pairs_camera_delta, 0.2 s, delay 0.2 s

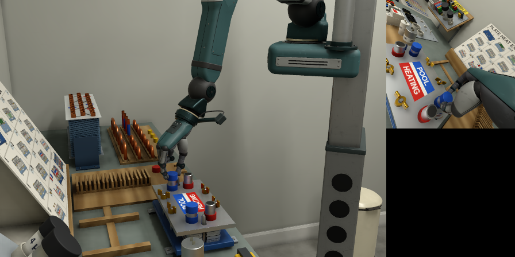R -56 117 1112, -1 96 27, -77 16 -62, 12, tips 15 28 124, 15 65 125, 7 45 63. Base. Camera 526, 0 -96 -28

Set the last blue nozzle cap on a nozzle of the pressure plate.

position x=+0 y=+4 z=+1 rotation rx=+0.1 ry=+0.0 rz=+0.1 grip=+6 thumb thumb_x=+0 thumb_y=-5 thumb_z=+0 index index_x=+0 index_y=+5 index_z=+0 middle middle_x=+0 middle_y=+0 middle_z=+0 | base forward=+0 left=+0 turn_left=+0.0
